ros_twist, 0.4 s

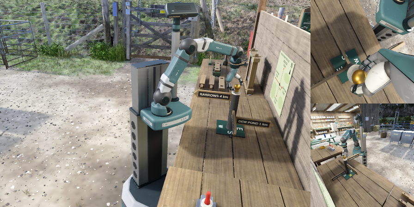R 203 519 343, 26 55 -80, -34 -72 -60, 46, tips 15 16 125, 22 77 126, 4 77 125. Base. Camera 1152 -735 931, -76 47 -44, 53 85 1

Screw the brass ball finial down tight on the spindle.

twist: {linear: {x: 0.000, y: 0.000, z: 0.000}, angular: {x: 0.00, y: 0.00, z: 0.00}}
gripper: {position: 0.031}
thumb: {thumb_x: 0.000, thumb_y: 0.020, thumb_z: 0.000}
index: {index_x: 0.000, index_y: -0.020, index_z: 0.000}
middle: {middle_x: 0.000, middle_y: -0.021, middle_z: 0.000}
cmd_vel: {linear: {x: 0.000, y: 0.000}, angular: {z: 0.000}}
